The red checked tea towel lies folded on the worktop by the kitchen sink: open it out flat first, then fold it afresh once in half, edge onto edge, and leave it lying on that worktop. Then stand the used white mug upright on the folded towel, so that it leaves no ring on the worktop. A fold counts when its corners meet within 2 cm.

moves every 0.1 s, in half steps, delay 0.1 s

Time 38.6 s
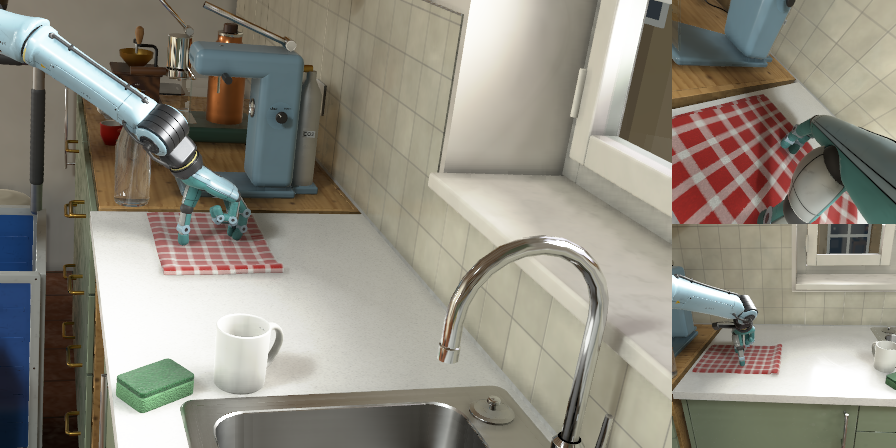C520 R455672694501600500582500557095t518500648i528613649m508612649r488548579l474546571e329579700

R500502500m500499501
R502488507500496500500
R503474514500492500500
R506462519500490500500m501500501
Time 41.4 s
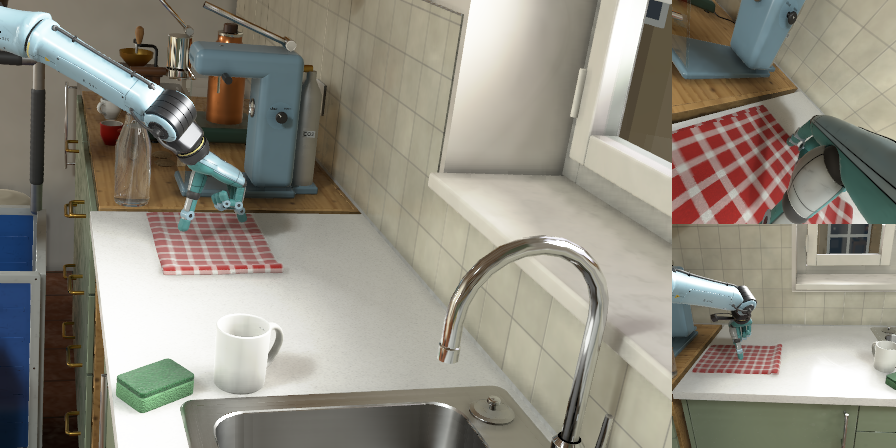C520 R456665697500600500579500562084t518487647i518624648m507552588r488548579l474546571e329579701

R514502543500486500500t500508501i500491501
R523502566500480500500t500510501i500490501
R527502573500476500500t500510500i500490500
R527500578500474500500t500510500i500490500
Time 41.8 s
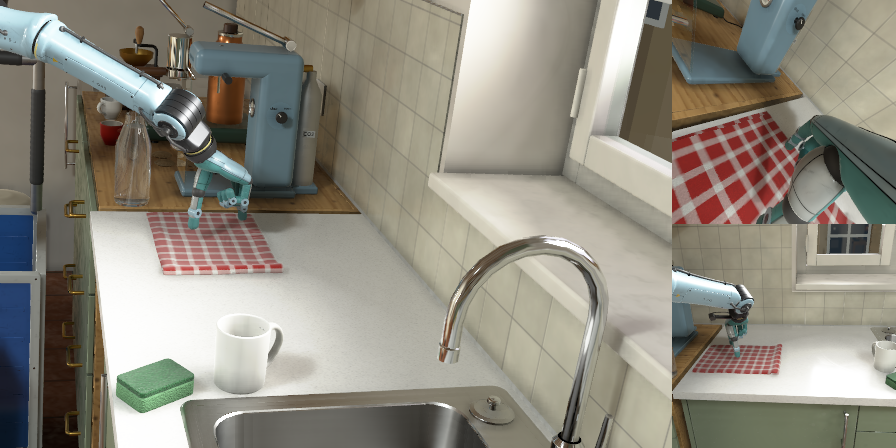C520 R459665704500600500574500567069t518497648i518613649m507552588r488548579l474546571e332580701

R529502579502474501500t500511500i500490500
R529502579502474501500t500511500i500490500
R528504580503474499500t500511500i500490500
R529502579501474498500t500510500i500490500
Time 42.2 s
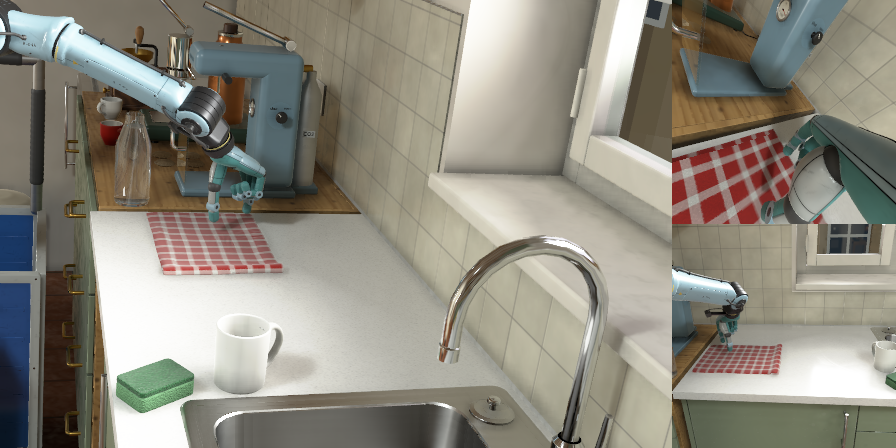C520 R464666719500600500562501579045t518512648i518598649m507552588r488548579l474546571e340583704

R527502578501476498500t500510500i500489500
R523502570500478500500t500510500i500489500
R519502560502482501500t500510500i500489500
R514500539502488501500t500510500i500489500
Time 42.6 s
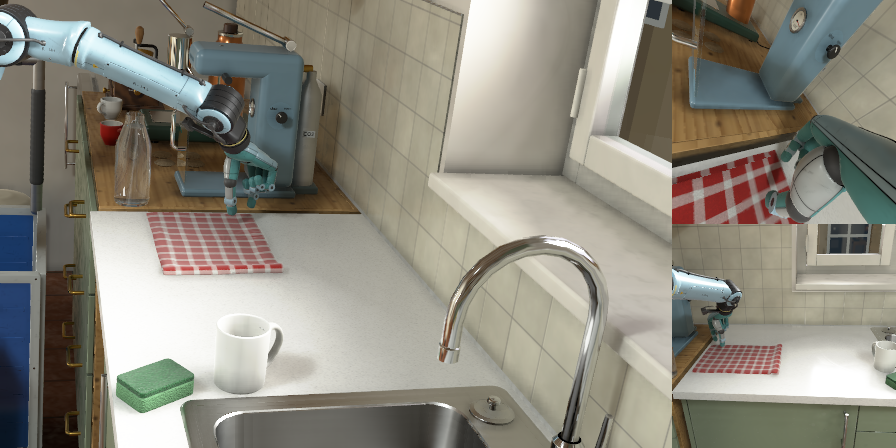C520 R468666729500600499552501585028t518523648i518586649m507552588r488548579l474546571e345585706

R506502519t500510500i499496500
Rt500503500i499496500
Rt500504500i500497500
Rt500506498i501492498m500500499r500500499
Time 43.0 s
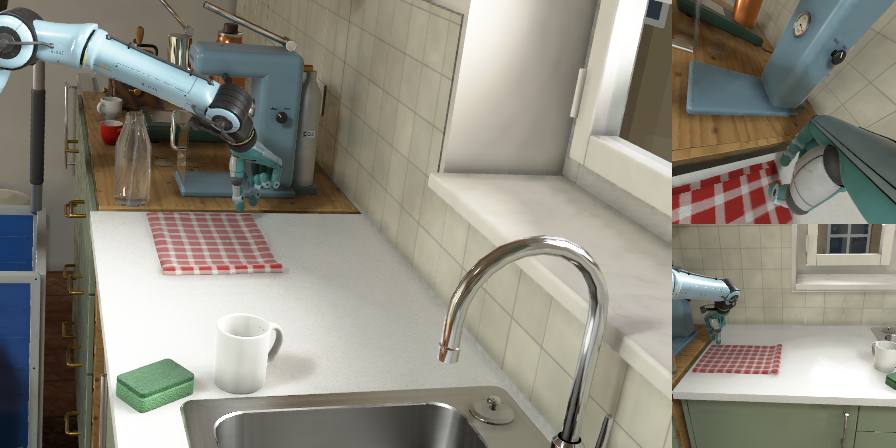C520 R470666733500600500549500587015t518533648i518578649m507552588r488548579l474546571e349586708

Rt500501500i500499500m500499500r500499500
Rt500499500m500500501r500500501
Rt500498501m500500501r500500501
hold
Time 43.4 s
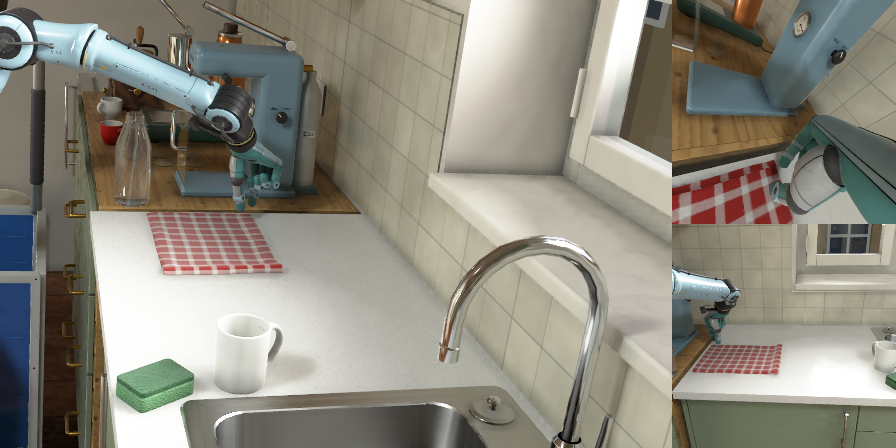C520 R470666733500600500549500587012t518534648i518577649m508552589r488548579l474546571e349586708

hold
hold
hold
hold
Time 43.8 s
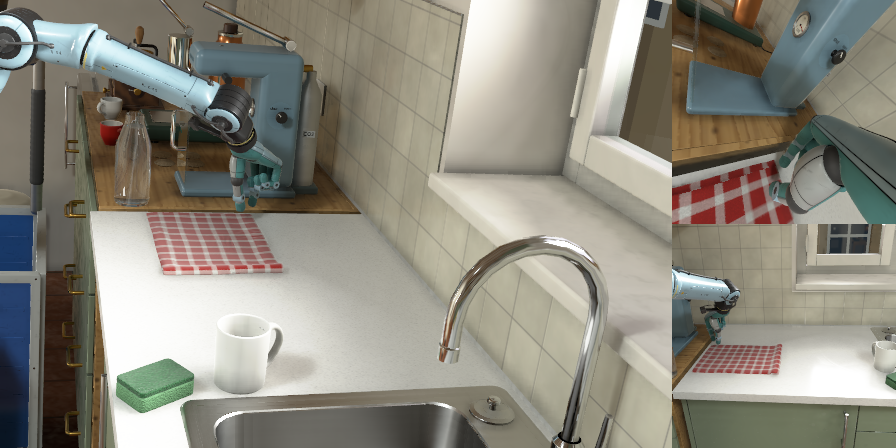C520 R470666733500600500549500587012t518534648i518577649m508552589r488548579l474546571e349586708

R498500499
hold
hold
R499514497
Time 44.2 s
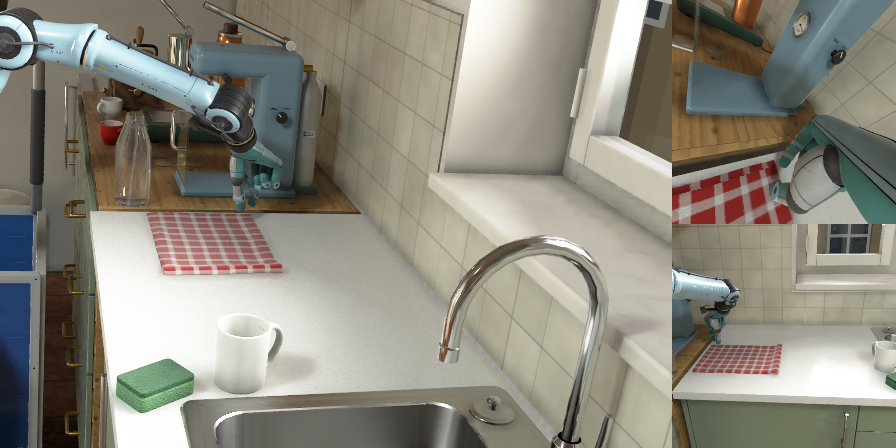C520 R470666733500600500549500587012t518534648i518577649m508552589r488548579l474546571e349586708

R498528499
R498536499
R498532499
hold
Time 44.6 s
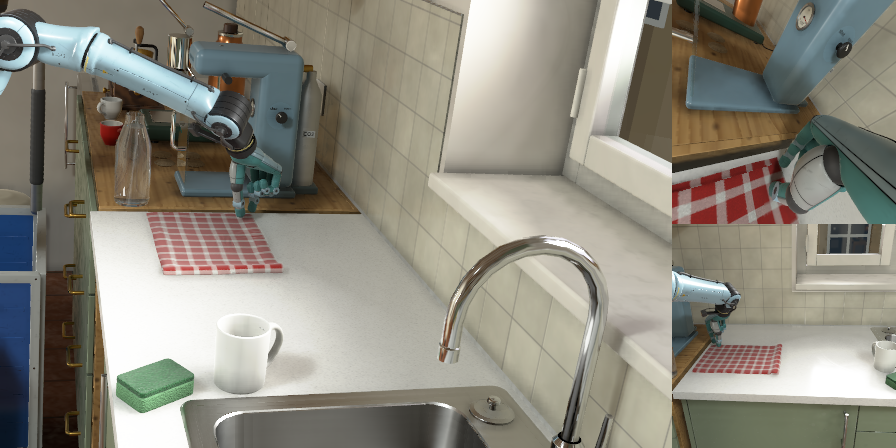C520 R470670733500600500549500587012t518534648i518577649m508552589r488548579l474546571e350587708

R498510499
hold
hold
hold
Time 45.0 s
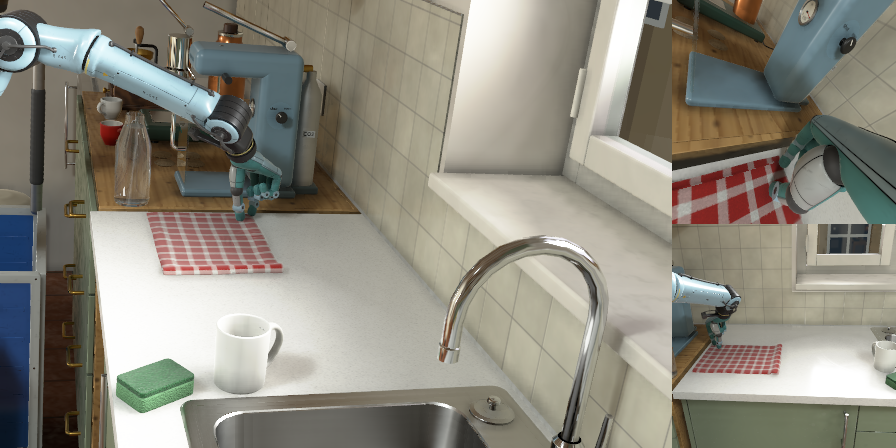C520 R470671733500600500549500587012t518534648i518577649m508552589r488548579l474546571e350587708

Rt500503500i500498500
Rt500506500i500495500
Rt500506500i500495500
Rt500506500i501494500
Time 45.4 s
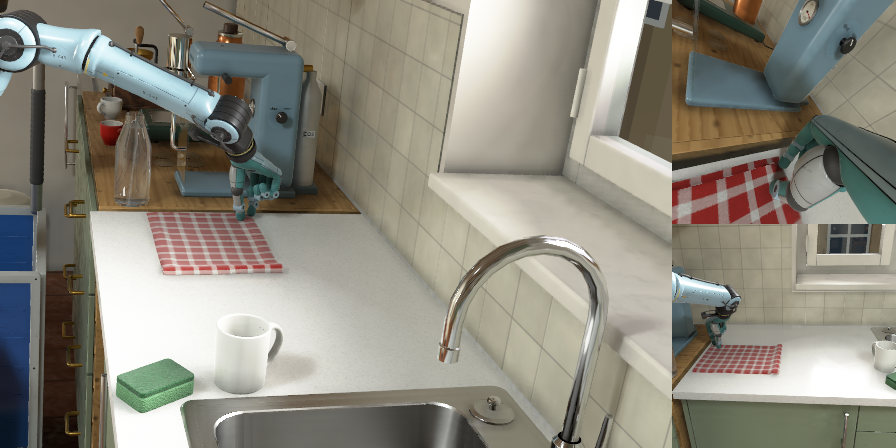C520 R470671733500600500549500587006t518539648i518573650m508552589r488548579l474546571e350587708

Rt500506500i501494500
Rt500506500i501494500
Rt500506500i501494500
Rt500507499i501493499
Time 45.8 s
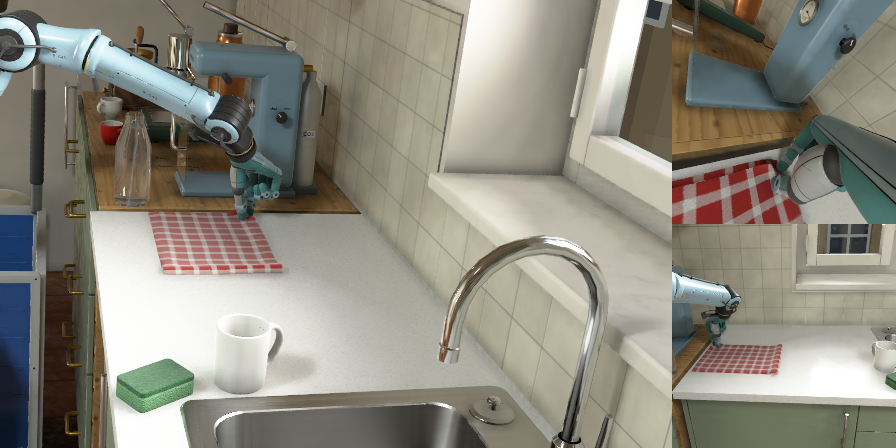C520 R470671733500600500549500587000t518544649i519567650m508552589r488548579l474546571e350587708

Rt500507499i501493499
Rt500507499i501494499
Rt500504499i500497499
Rt501509497i501492497m500500499r500500499l501500499
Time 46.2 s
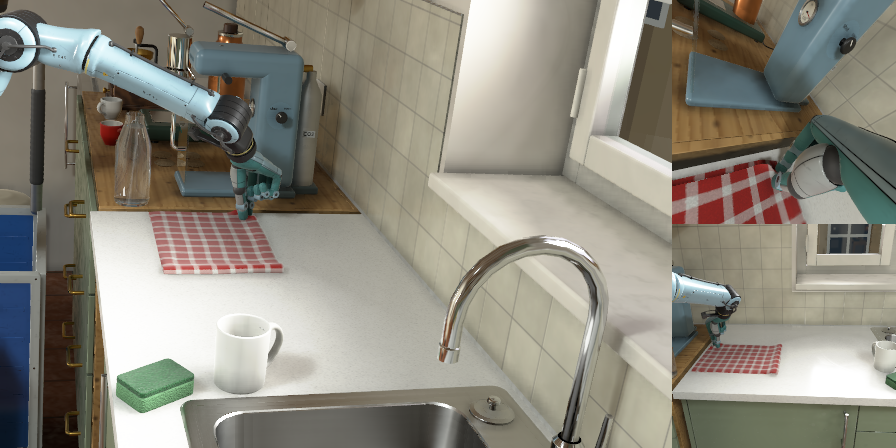C520 R470671733500600500549500587000t518546649i520565650m508552589r488548579l474546571e350587708

Rt501514496i502487496m500500496r500500496l501501497
Rt501516495i502485495
Rm500500496r500500496l501501497
Rm500500496r500500497l501501497
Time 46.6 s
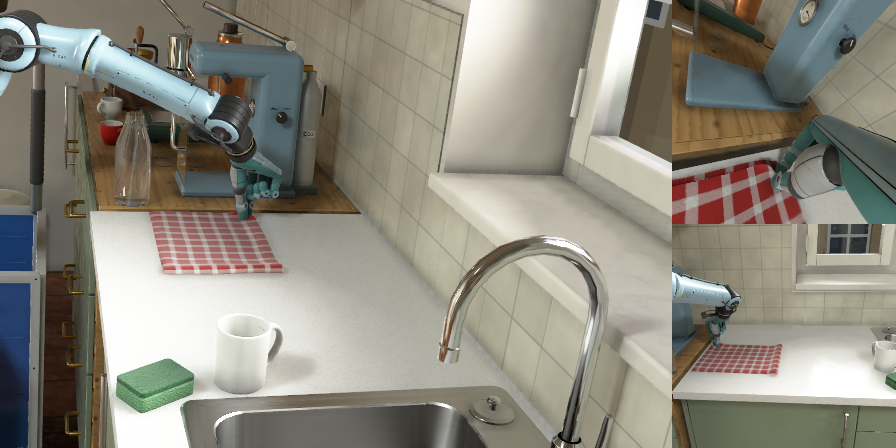C520 R470671733500600500549500587000t518546649i519564650m508552584r488548575l475547567e350587708

Rm500500496r500500497
Rm500500496r500501497l500500497
Rm500500496r500501497l500500497
Rm500500496r500501497
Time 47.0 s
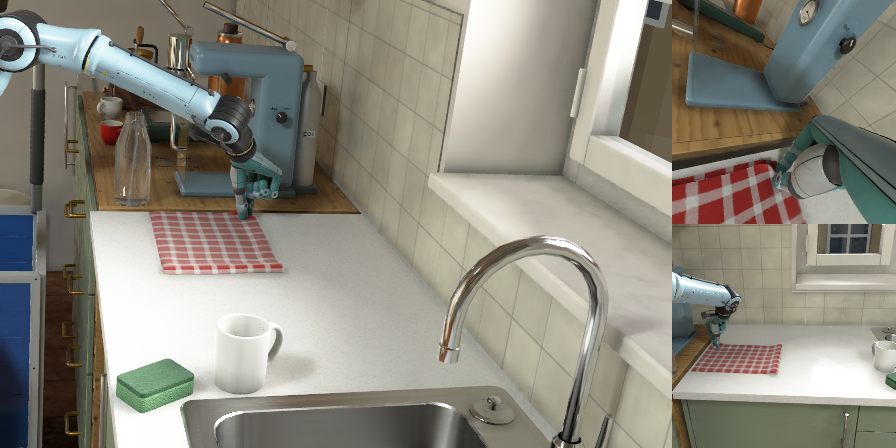C520 R470671733500600500549500587000t518546649i519564650m508552579r488548571l475548564e350587708

Rm500500497r500501497l500501498
Rm500501497r500501497l500501498
hold
Rm500501499r499501498l500501499
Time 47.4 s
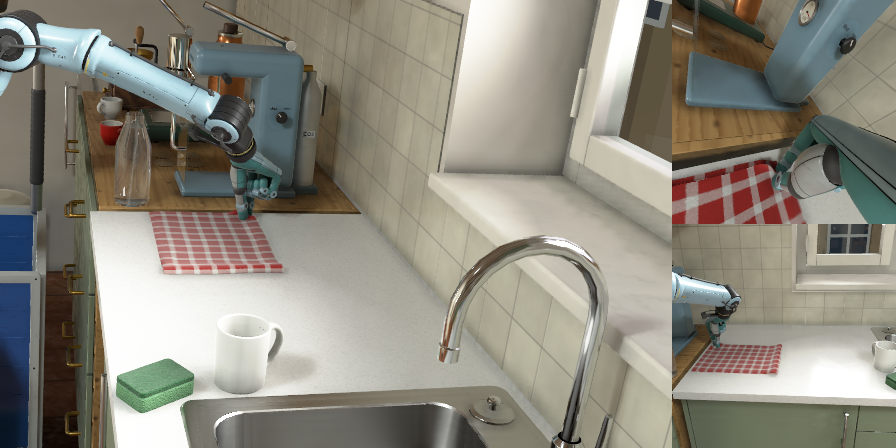C520 R470671733500600500549500587000t518546649i519564650m508553575r488549568l474549561e350587708

Rr499502499
hold
hold
R497480490
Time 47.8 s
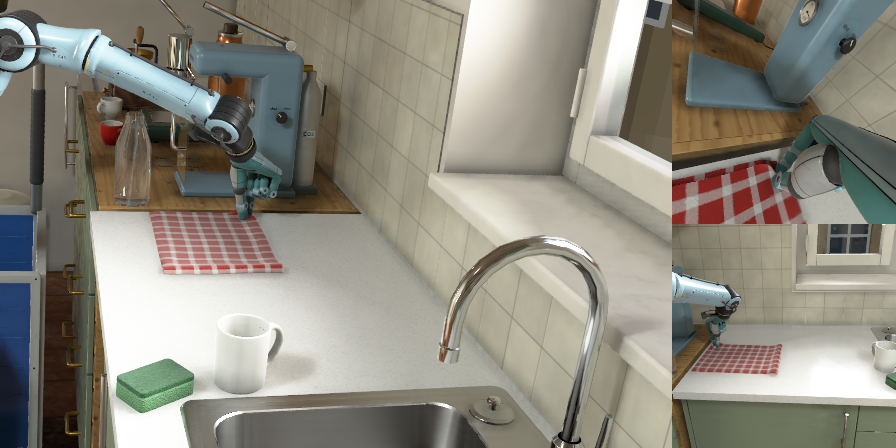C520 R470671733500600500549500587000t518546649i519564650m508553575r488551567l474550560e350587708

R497458484
R497442478
R497442480
R497462484
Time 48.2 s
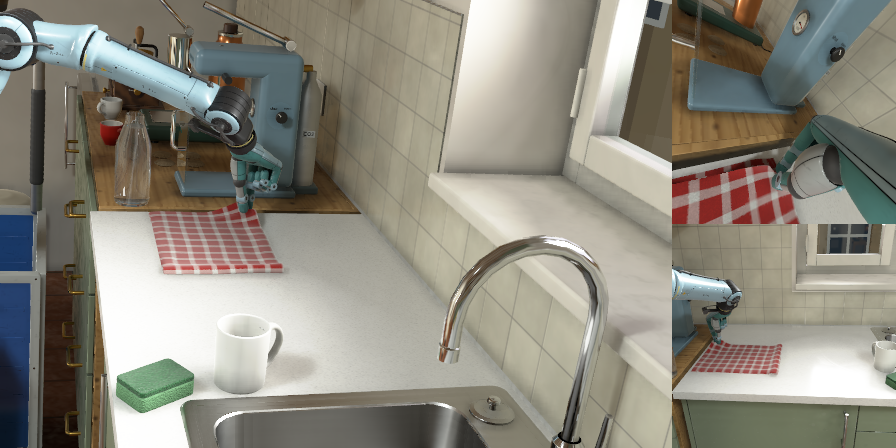C520 R470664730500600500549500587000t518546649i519564650m508553575r488551567l474550560e348586707

R497480490
hold
hold
hold
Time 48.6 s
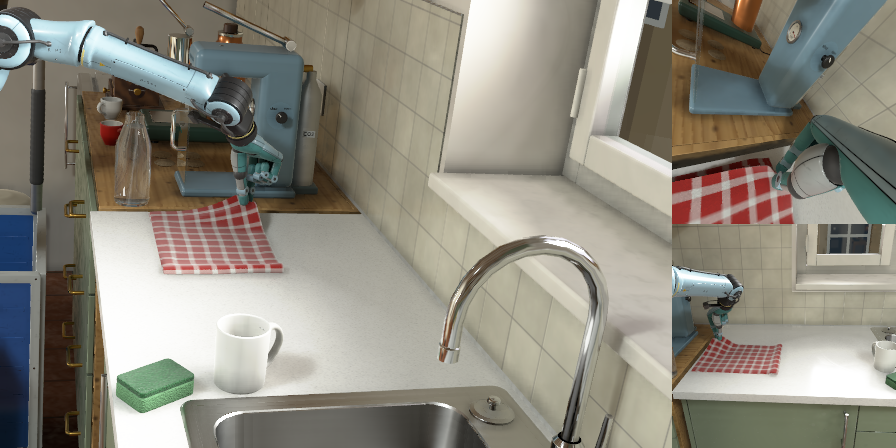C520 R470661729500600500549500587000t518546649i519564650m508553575r488551567l474550560e348586706

hold
R493480478
R487456455
R482428427
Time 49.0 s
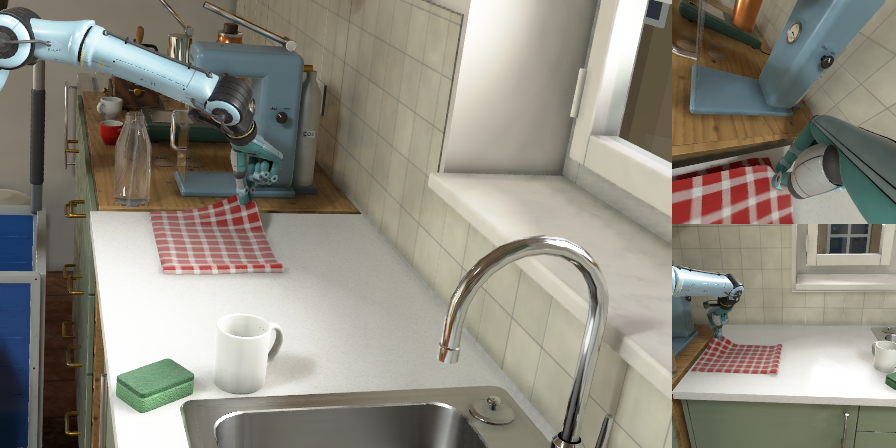C520 R470660728500600500549500587000t518546649i519564650m508553575r488551567l474550561e348586706

R480414410
R483412394
R490416386499500497500
R500426377499502497500
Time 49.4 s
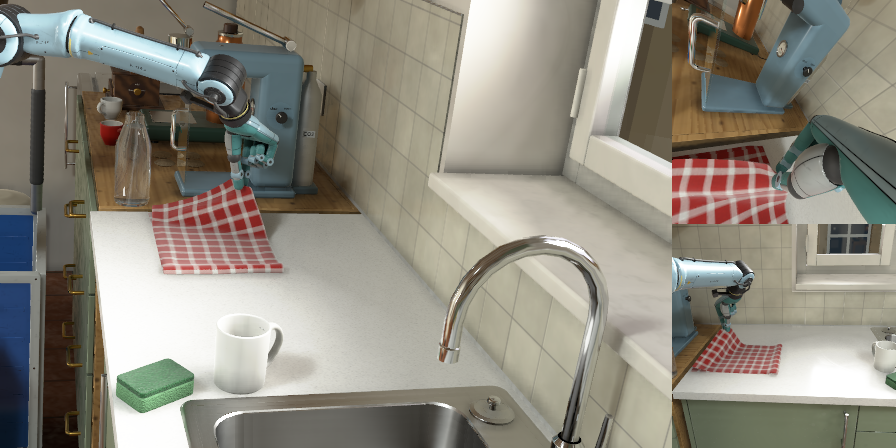C520 R467645711501600500549499587000t518546649i519564650m508553575r488551567l474550561e345584701

R508436373
R515444369499504497500
R518446368499504497500
R521448367497504497500
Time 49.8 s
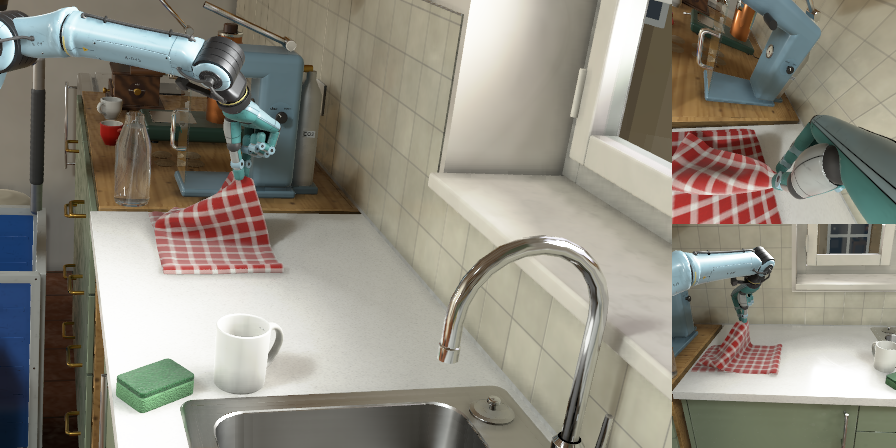C520 R469635691502600500550499586000t518546649i519564650m508553575r488551567l474550561e349587693

R521450367497504497500
R521456365498504495500
R524464364498504495500
R528482363496504488500
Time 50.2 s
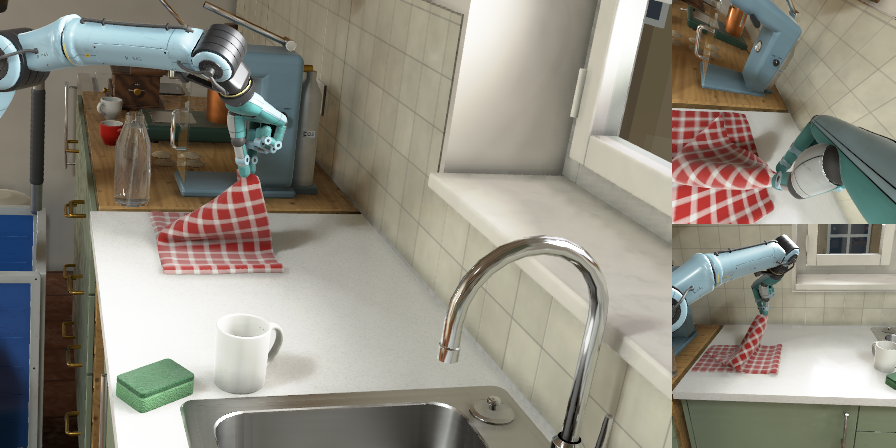C520 R473627671504600499552499585000t518546649i519564650m508553575r488551567l474550561e355592685

R532502365490506480500
R535522368489506472500
R536534371486506469500
R538542371486506469500
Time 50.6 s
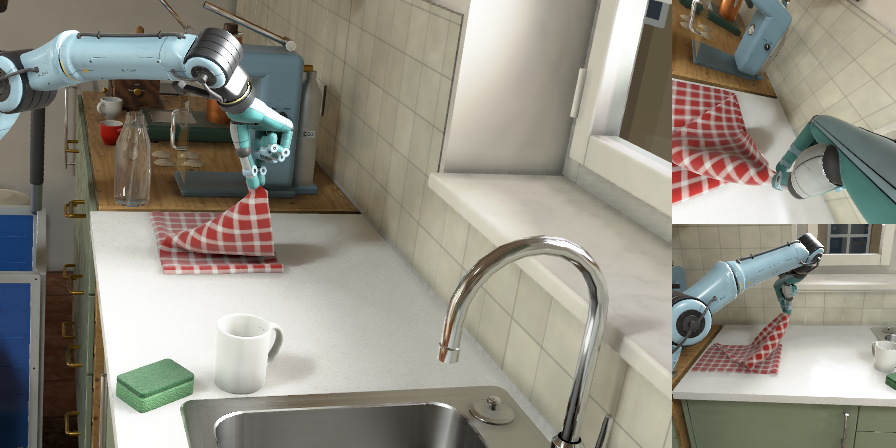C520 R479627649515599495554496584000t518546649i519564650m508553575r488551567l474550561e361599674

R540544372484506469500
R541546375484506469500
R541550375484506469500
R542554383486506469500
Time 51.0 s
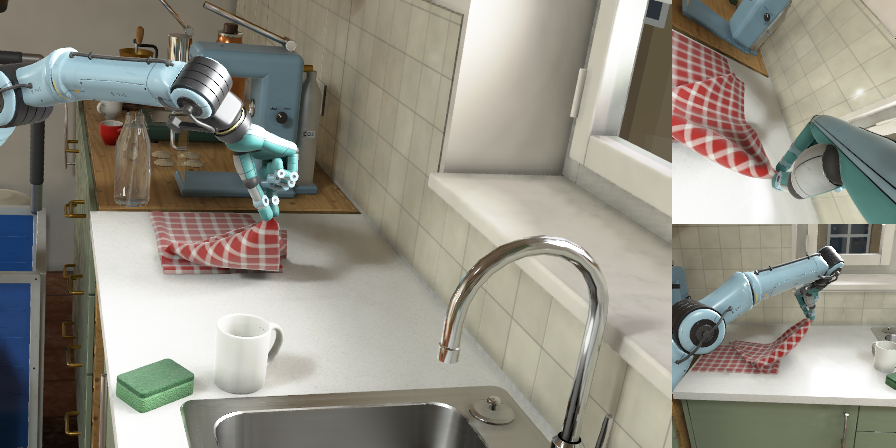C520 R487634628531594486556494583000t518546649i519564650m508553575r488551567l474550561e362603666

R543558392485506471500
R546564404486506474500
R546566415486506474500
R548574420487504476500
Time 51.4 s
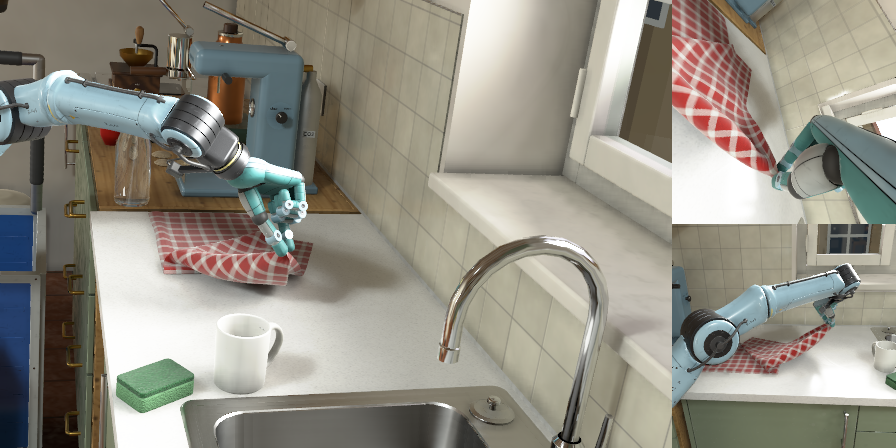C520 R495642611544587478557491581000t518546649i519564650m508553575r488551567l474550561e364609659

R547576423485504476500
R548576426485504476500
R547576428487506476500
R542564437489506479500
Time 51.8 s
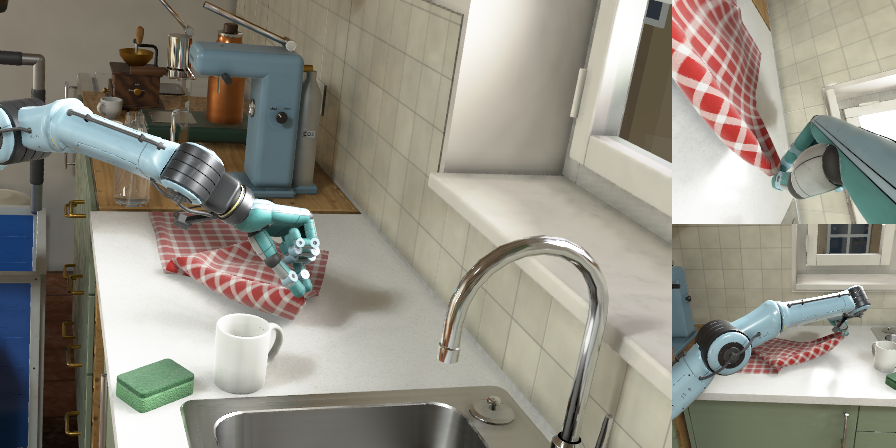C520 R504655596555578470558489581000t518546649i519564650m508553575r488551567l474550561e368619651

R534554448492504482500
R520534467
R508518484
R501506496497500497500
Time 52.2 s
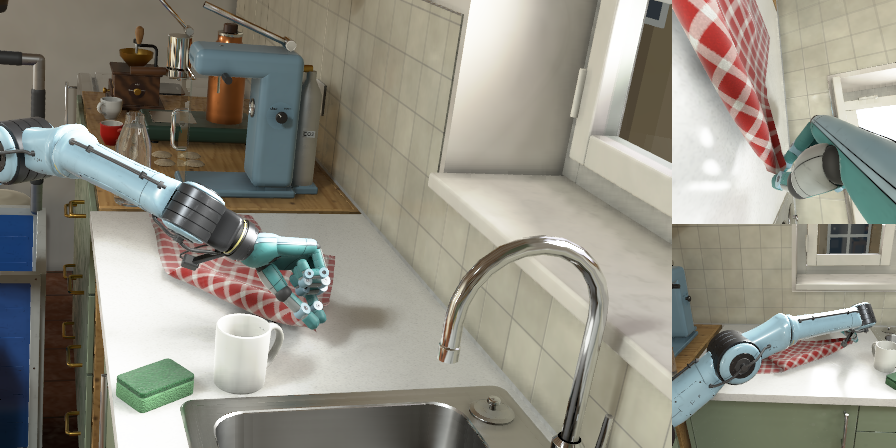C520 R509662589560573467559488580000t518546649i519564650m508553575r488551567l474550561e371624648

hold
R497502501
hold
hold
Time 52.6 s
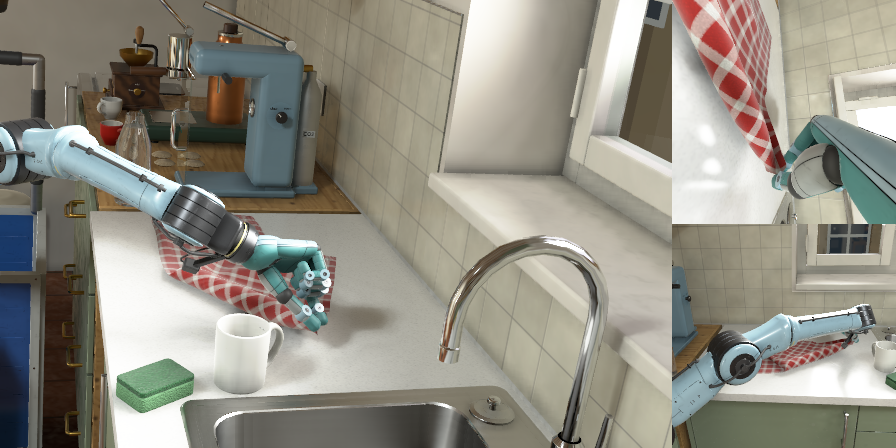C520 R509662589561572466559488580000t518546649i519564650m508553575r488551567l474550561e371624648

hold
hold
hold
Rt501512496i502489497m500500501l500500501
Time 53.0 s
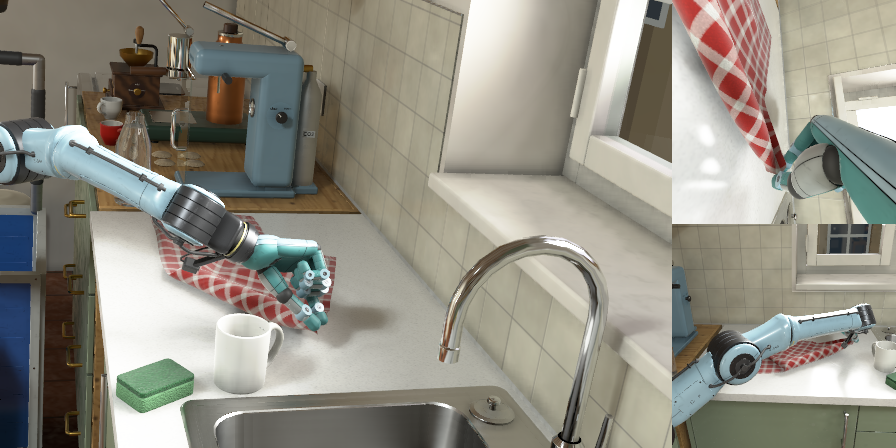C520 R509662589561572466559488580000t518546649i519564650m508553575r488551567l474550561e371624648

Rt501498499i500503500m500498504r500498505l501499502
Rt500482499i498522501m500500507r501496507l501498505
Rt500477499i498526500m500498510r500498506l501498505
Rt500480499i499520498m500500506
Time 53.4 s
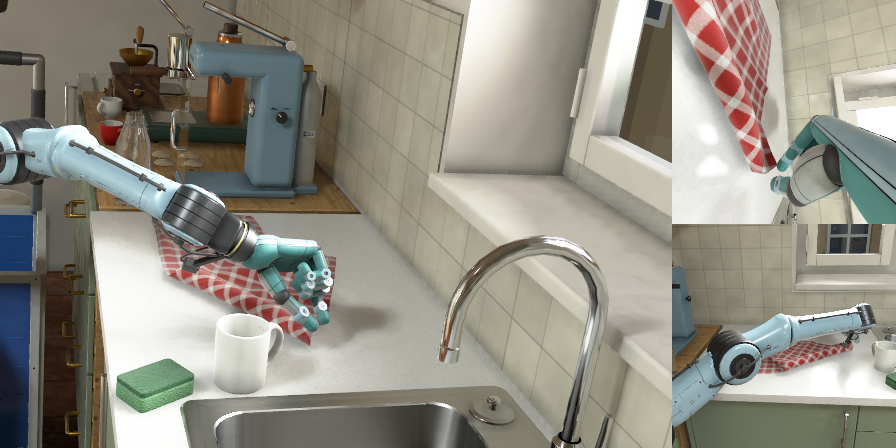C520 R509662589561572466559488580018t518531649i518582651m508552583r488548573l475548565e371624648

Ri500508498r500500502l500500502
Rt500497500m500500503r500500502l500500502
Rm500500503r500500502
Rr500500503l500500502
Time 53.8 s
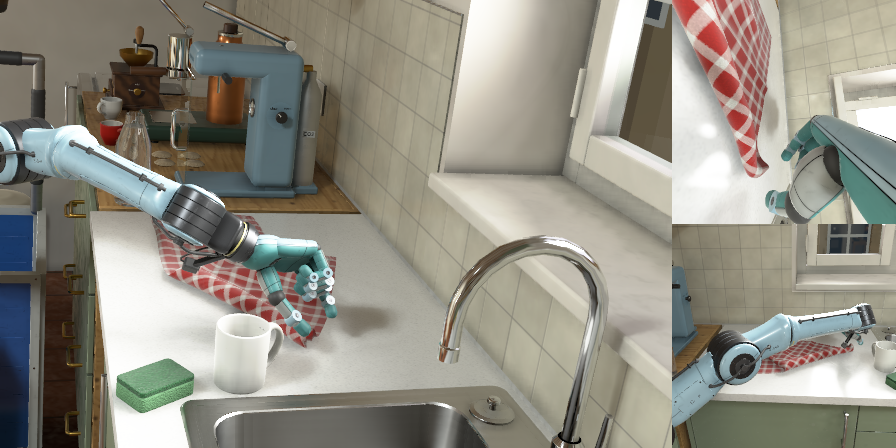C520 R509662589561572466559488580031t518522648i518590649m508551587r488548576l474548568e371624648

Rl500500502
Rr500500502
hold
Rl501499501
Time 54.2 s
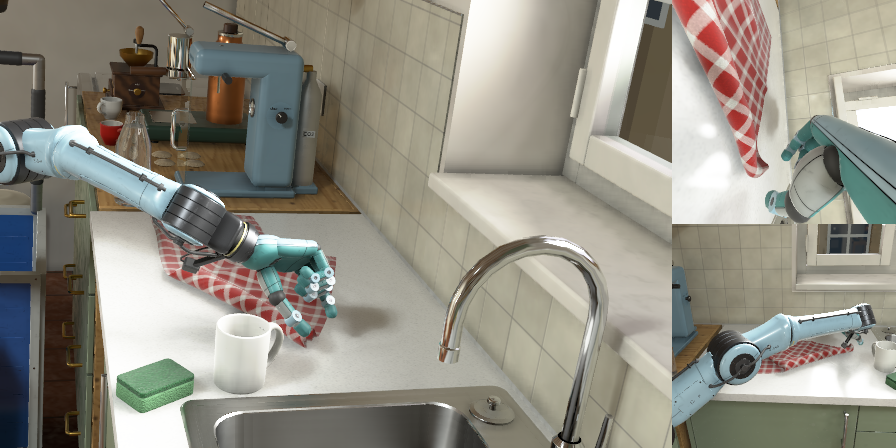C520 R509662589561572466559488580031t518522648i518590649m508552588r488548578l474548570e371624648

hold
hold
R488476521503500503500t500504500i500497500
R480452544507500509500t500507500i500494500
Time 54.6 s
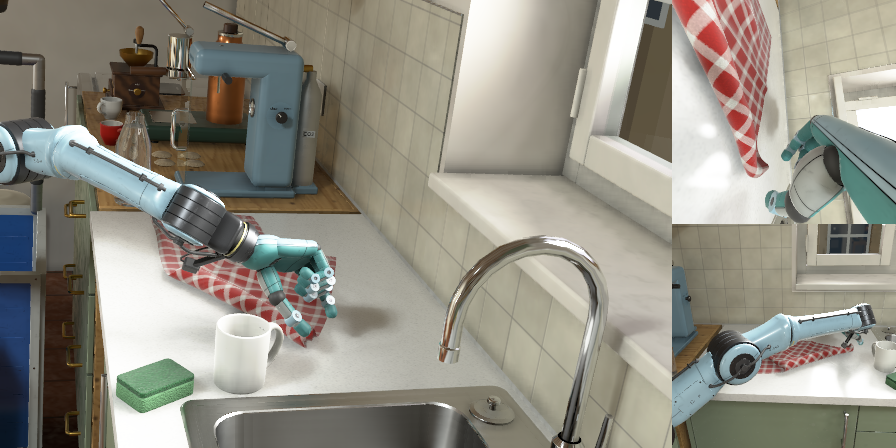C520 R509662589561572466559488580031t518522648i518590649m508552588r488548579l475547571e371624648

R468436578513500517500i500491500
R459444602516500525500t500505500i500496500
R454468620520500533500t500504500i500496500
R453482630521500537500t500504500i500496500
